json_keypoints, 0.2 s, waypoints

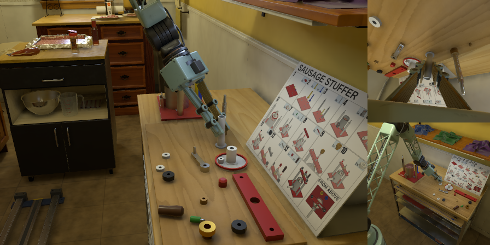R 912 -40 943, 46 -45 -77, 71 71 0, 22. Base. Camera 656 -946 1378, 14 90 -41, 99 -16 -1
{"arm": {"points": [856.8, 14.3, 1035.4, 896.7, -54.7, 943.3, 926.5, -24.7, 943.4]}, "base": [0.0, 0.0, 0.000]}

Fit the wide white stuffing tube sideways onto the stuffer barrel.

{"arm": {"points": [856.0, 15.3, 1040.3, 897.4, -52.8, 948.4, 925.0, -24.6, 948.4]}}
